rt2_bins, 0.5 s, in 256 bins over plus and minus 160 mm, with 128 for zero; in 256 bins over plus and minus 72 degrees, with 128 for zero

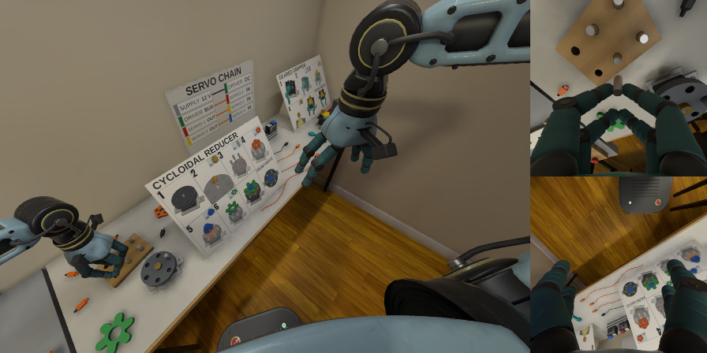R 344 -224 350, 0 0 -100, 0 100 0, 112, tips 19 -66 131, 19 66 131, -19 66 131, -19 -66 131. L 371 338 89, -16 -1 -99, 7 -100 -1, 8, tips 19 11 131, 19 -13 131, -19 -6 131, -19 7 131. Base. Camera 127 -20 629, 63 -17 -76, -26 -96 0

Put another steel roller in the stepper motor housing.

0 128 128 128 128 128 128 0 128 128 128 128 128 128 128 128 128 128 128 128 115 88 133 128 128 128 255 128 128 128 128 128 128 128 128 128 128 128 128 128 128 128
